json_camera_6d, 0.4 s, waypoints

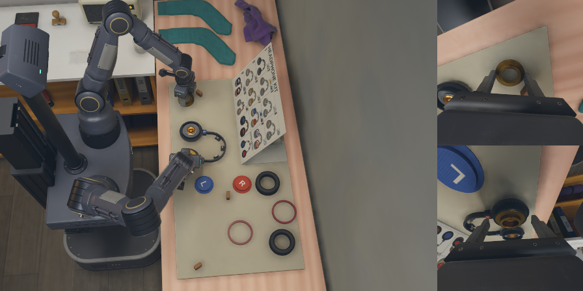R -118 49 1817, 3 -7 100, -100 -5 2, 92. L -135 -201 1967, -1 45 89, 33 -84 42, 62. Base. Camera 1706, 1 -45 -90
{"right": {"position": [-0.118, 0.049, 1.817], "rotation": [-0.051, 0.996, 0.067, -0.998, -0.052, 0.024], "gripper": 0.092}, "left": {"position": [-0.135, -0.201, 1.967], "rotation": [-0.943, -0.301, 0.144, 0.334, -0.843, 0.422], "gripper": 0.062}, "base": [0.000, 0.000, 0.000]}

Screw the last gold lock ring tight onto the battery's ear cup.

{"right": {"position": [-0.118, 0.048, 1.831], "rotation": [-0.051, 0.996, 0.068, -0.998, -0.053, 0.026], "gripper": 0.092}, "left": {"position": [-0.136, -0.199, 1.969], "rotation": [-0.939, -0.308, 0.150, 0.343, -0.839, 0.422], "gripper": 0.062}, "base": [0.000, 0.000, 0.000]}
